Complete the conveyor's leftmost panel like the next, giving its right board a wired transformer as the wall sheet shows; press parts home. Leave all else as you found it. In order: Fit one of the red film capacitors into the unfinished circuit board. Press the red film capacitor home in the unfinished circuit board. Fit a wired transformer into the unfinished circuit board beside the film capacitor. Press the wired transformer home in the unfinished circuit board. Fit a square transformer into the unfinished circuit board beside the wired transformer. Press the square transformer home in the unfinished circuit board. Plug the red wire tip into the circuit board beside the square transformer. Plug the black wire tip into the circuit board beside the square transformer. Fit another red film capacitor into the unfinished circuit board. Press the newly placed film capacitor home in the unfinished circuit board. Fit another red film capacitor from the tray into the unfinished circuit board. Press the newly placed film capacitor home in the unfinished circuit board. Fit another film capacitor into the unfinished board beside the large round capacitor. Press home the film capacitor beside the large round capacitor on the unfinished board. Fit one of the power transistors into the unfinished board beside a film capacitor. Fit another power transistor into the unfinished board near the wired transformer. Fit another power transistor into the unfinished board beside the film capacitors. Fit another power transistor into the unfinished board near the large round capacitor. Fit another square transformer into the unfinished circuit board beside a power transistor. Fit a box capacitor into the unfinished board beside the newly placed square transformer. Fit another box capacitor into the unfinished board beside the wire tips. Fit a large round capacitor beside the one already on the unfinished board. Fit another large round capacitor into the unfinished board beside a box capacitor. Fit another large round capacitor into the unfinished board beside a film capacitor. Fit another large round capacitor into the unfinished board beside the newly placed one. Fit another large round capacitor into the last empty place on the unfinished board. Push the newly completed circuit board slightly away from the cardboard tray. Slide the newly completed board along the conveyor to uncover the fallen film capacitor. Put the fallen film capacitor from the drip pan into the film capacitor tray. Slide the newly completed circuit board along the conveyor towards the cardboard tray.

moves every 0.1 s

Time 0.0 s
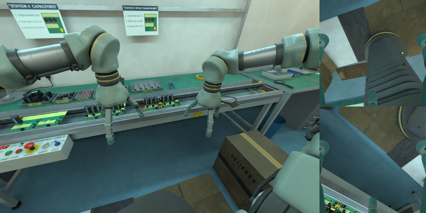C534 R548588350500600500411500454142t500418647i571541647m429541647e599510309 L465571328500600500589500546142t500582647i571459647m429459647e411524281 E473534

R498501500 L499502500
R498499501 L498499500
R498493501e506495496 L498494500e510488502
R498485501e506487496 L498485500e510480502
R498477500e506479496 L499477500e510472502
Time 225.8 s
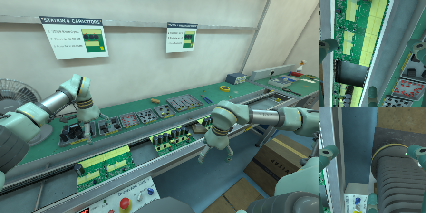C533 R566623334505600502503502400120t500432647i559534647m441534647e633559310 L425610354501600495404502527120t500568647i559466647m442466647e420558291 E473534

R534535489501511500500 L504497518500469503500
R517550495500506500500 L504497519501469503500
R507556499 L504497519501470503500
R500551501 L503497518501475502500
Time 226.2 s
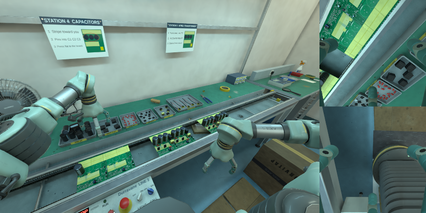C533 R573640332506600503495503400120t500432647i559534647m441534647e637562304 L426608360499600496401498488120t500568647i559466647m442466647e431556296 E473534

R499539500 L503498515501481501500
R499522500 L502498510501489501500
R500510500 L501499506
hold
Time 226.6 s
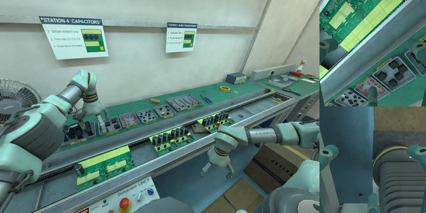C533 R572648332505600503495503400120t500432647i559534647m441534647e634563307 L426607362499600496403498474120t500568647i559466647m442466647e439554298 E473534

R501502501
L501501504500500500500
hold
hold
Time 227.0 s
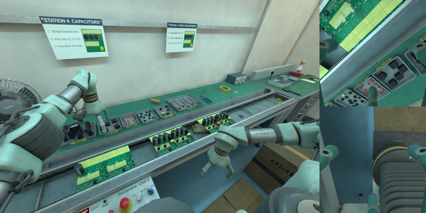C533 R573648332505600503495503400120t500432647i559534647m441534647e634563307 L426607362499600497403498474120t500568647i559466647m442466647e439554298 E473534

R501480501 L490505492500505497500
R501459501 L479509481501511495500
R500443501 L469513472502515493500
R498443501 L470513471503516492500
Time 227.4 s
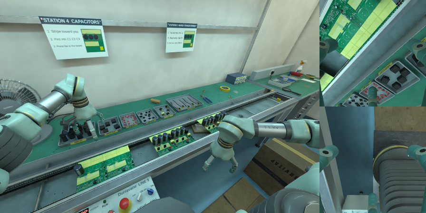C533 R572632332505600503495503400120t500432647i559534647m441534647e637562303 L418611355504600498401504488120t500568647i559466647m442466647e421558291 E473534

R491449505498499501500 L471513472503515492500
R482460512497498502500 L474513473503515493500
R468479520496497504500 L473513473503515493500
R456496525495496505500 L473514473504516493500
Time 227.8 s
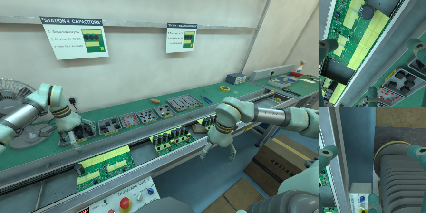C533 R564619337502600500498500400120t500432647i559534647m441534647e635560307 L408615345513599501401513507120t500568647i559466647m442466647e403564280 E473534

R449506527495495506500 L471513472504515493500
R446508527495495506500e440481566 L471513472505515494500
R447508527495495507500e439482560 L472512472505515494500
R448507528496495507500 L473513472505515494500
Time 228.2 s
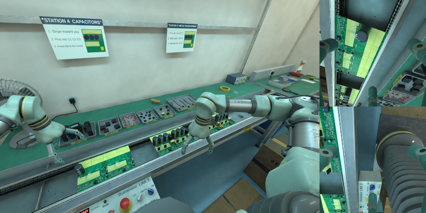C533 R544622346495600494504494400120t500432647i559534647m441534647e621556325 L397620335522597504406520528120t500568647i559466647m442466647e392569267 E473534

R449508528496495507500 L473514471505515493500
R449508528496495507500 L473513472506515493500
R449508528496495507500 L473513472507515494500
R448508527496495507500 L473513472507515494500
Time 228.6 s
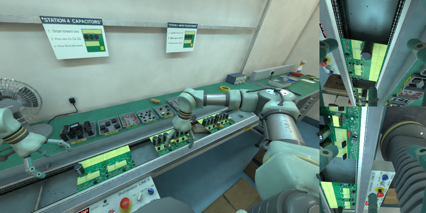C533 R525624356488598488511489401120t500432647i559534647m441534647e605556337 L387624324531595507415524547120t500568647i559466647m442466647e384572255 E473534

R448508527496495507500 L473513471507514494500
R448508527496495507500 L473513471507514494500
R449508528496495507500 L474514471507514495500
R450508527497495507500 L476513472507514495500
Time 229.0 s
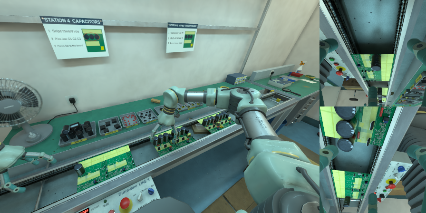C533 R505626366481596481519485403120t500432647i559534647m441534647e587560346 L376629314540591509427525564120t500568647i559466647m442466647e379574245 E473534

R458507523498496506500 L480511476506511496500
R469506517498498505500 L486508481505508497500
R484504510499499503500 L494504489503505498500
hold
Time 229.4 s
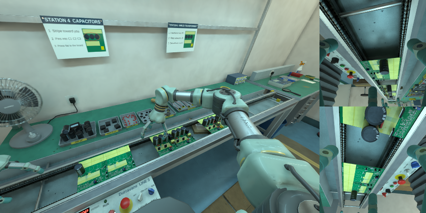C533 R494628371476595478523484404120t500432647i559534647m441534647e575563349 L371631308544589511435523572120t500568647i559466647m442466647e377575239 E473534

hold
R502501501
hold
hold
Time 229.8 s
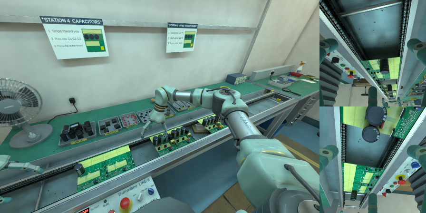C533 R494628371476595478523484404120t500432647i559534647m441534647e574563349 L370631308544589511435523573120t500568647i559466647m442466647e377575239 E473534

hold
L504501498
R501501501
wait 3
E506502
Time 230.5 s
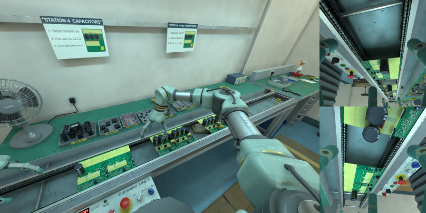C533 R494628371476595479523484404120t500432647i559534647m441534647e574563349 L370631308544589511435523573120t500568647i559466647m442466647e377575239 E473534

E525507
E554516
E586525
E616534
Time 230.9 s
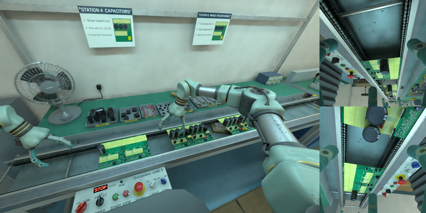C538 R528626369472595485500484401120t500432647i559534647m441534647e601561329 L393630337546589500454523586120t500568647i559466647m442466647e383573268 E486538

E640541
E655545
E660547
E656545
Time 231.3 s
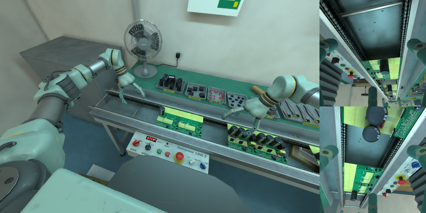C550 R608621327468595505441484421120t500432647i559534647m441534647e642556251 L481625382537589473515523596120t500568647i559466647m442466647e432569333 E523549

E642541
E619535
E589526
E555516
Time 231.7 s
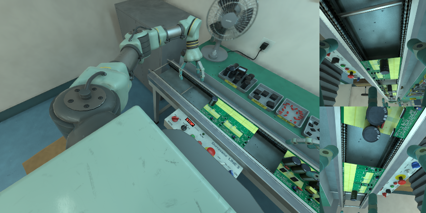C558 R642618267474595519410484459120t500432647i559534647m441534647e636553184 L556622375519589459558523578120t500568647i559466647m442466647e490566356 E552557

hold
hold
hold
hold
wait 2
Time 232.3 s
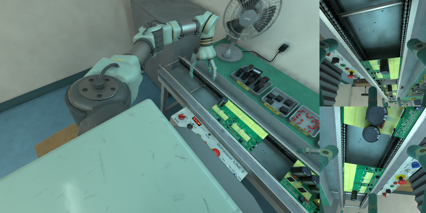C560 R644618258476595521408484465120t500432647i559534647m441534647e633553176 L565622372517589458563523574120t500568647i559466647m442466647e497565356 E555558

L500505497499501500500t500502500i502499500m498499500
L499509499497501499500t500505500i504498500m495497500
L499513501496502499500i504498500
L498513502496502499500
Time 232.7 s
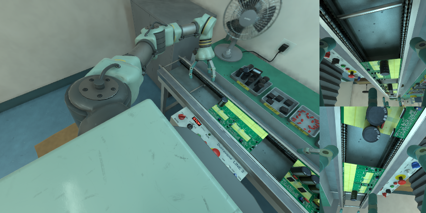C560 R644618258476595521408484465120t500432647i559534647m441534647e633553176 L565625374517587454565525572129t500572647i562464647m437464647e499566356 E555558

L499512501496502499500
L499511499496501499500
L498512498496501500500
L496513497496502500500
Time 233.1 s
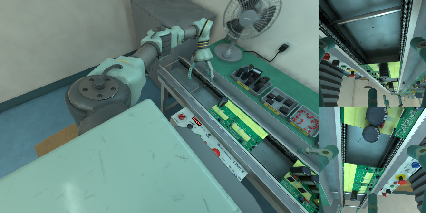C560 R644618258476595521408484464120t500432647i559534647m441534647e633553176 L566629376518585450566528570130t500573647i563464647m437463647e505568354 E555558

L495509494496503499500
hold
hold
L494499487
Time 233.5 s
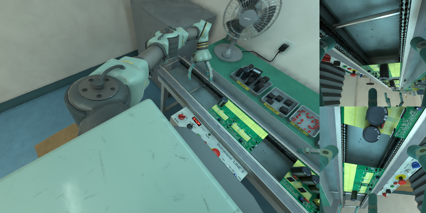C560 R644618258476595521408484464120t500432647i559534647m441534647e633553176 L566631377517582446568529567130t500573647i563464647m437463647e512568352 E555558

hold
hold
hold
L495486486
L495474487501499501500
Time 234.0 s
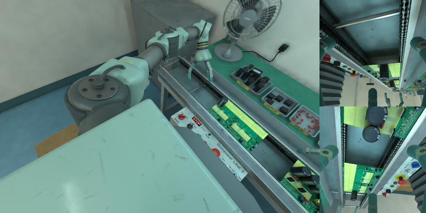C560 R644618258476595521408484465120t500432647i559534647m441534647e633553176 L566630377517582446568529567130t500573647i563464647m437463647e511567352 E555558

L494465488
L490471487502498502500
L485480484503499502500
L479488482505499503500
